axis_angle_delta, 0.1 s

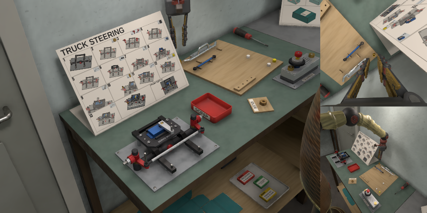R 802 67 1003, -1 0 -100, 47 88 -1, 25. Base. Camera -200 773 1621, 68 -40 -61, -55 -83 -7

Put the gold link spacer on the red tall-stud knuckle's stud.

position: 0.6 0.0 -1.6; rotation: -0.16 -0.84 -0.51 0.8
base: 0.0 0.0 0.0
